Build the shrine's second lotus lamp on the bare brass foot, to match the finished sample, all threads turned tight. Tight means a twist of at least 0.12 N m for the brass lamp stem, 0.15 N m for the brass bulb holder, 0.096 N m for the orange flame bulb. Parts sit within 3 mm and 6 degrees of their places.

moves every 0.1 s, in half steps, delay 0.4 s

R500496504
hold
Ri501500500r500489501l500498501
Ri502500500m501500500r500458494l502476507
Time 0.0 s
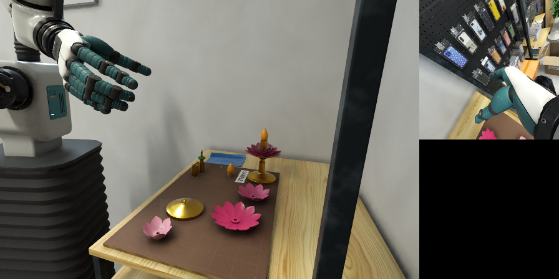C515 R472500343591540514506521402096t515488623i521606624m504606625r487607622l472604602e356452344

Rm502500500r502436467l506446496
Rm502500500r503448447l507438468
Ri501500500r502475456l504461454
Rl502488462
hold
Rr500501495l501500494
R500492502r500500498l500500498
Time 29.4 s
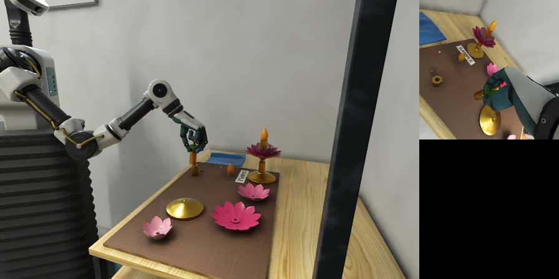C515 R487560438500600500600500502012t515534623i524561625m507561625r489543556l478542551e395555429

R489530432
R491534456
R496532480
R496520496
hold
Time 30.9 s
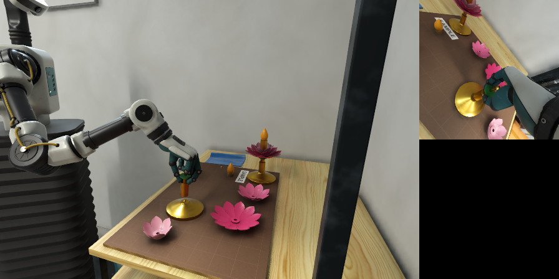C515 R483574409500600500600500502012t516534623i523561625m506561625r489543556l478542551e383553402

R498506502
Rt499508498
R498506502
hold
hold
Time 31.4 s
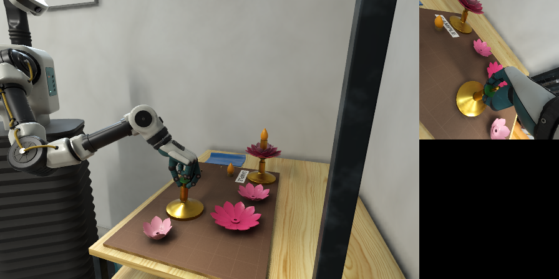C515 R482576409501600499600499502012t516534623i523561625m506560624r489543556l478542551e382554402

R498498502
R498492502
R498490502
hold
hold
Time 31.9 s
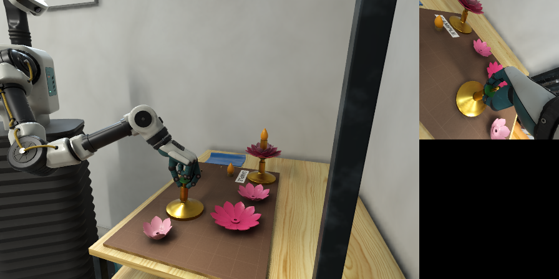C515 R482576409500600499600500502012t515534623i523561625m506560624r489543556l478542551e382553402

hold
hold
hold
R498494502
R498492502
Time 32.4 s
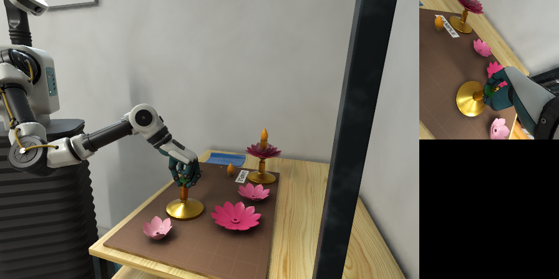C515 R482575409500600500600500502012t515534623i523561625m506561625r489543556l478542551e383553402

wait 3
R498490502
R498486502
R498482502
R496484502
hold
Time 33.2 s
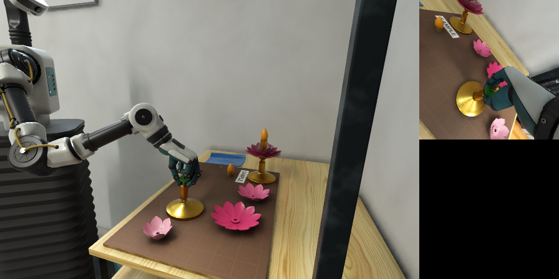C515 R483575410500600500600500502012t515534623i523561625m506561625r489543556l478542551e383553402

hold
R498494500
hold
hold
R498506504
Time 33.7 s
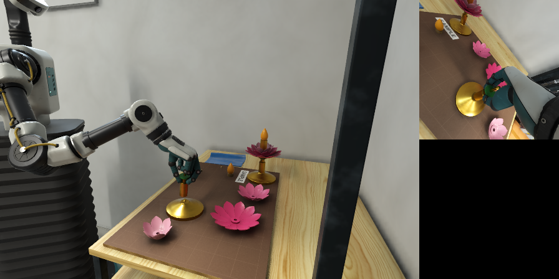C515 R482573409500600500600500502012t515534623i523561625m506561625r489543556l478542551e383552401

R498514506
R498518506
R498510502
R498508502
R496508502
R496510502
hold
